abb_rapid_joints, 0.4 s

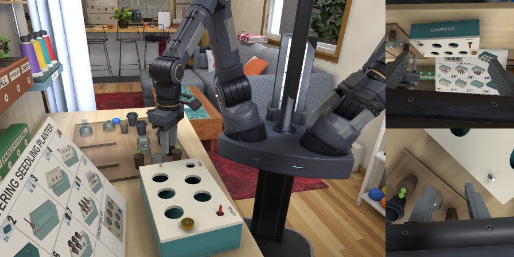R joints -29 15 -48 113 -10 51 82, 378 -321 979, 0 0 -100, 100 -7 0, 41. L joints -2 -3 8 118 23 47 -72, 386 87 1123, 27 -62 -73, 92 40 0, 110. Torso joints 527. Base. Camera 1045 -21 1364, -86 -29 -41, -33 94 2
T_ROB_R: MoveAbsJ [-28.8,15.5,-48.0,112.7,-9.7,50.9,82.5], vmax, fine, tool0;
T_ROB_R: g_MoveTo 40.8;
T_ROB_L: MoveAbsJ [-2.4,-2.5,7.9,117.6,22.7,47.0,-72.0], vmax, fine, tool0;
T_ROB_L: g_MoveTo 110.0;
Set_torso [527.3];
Set_base [0.0,0.0,0.0];

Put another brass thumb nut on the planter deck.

T_ROB_R: MoveAbsJ [-26.1,-3.8,-55.1,124.1,-27.2,51.6,79.5], vmax, fine, tool0;
Set_base [0.0,0.1,0.0];
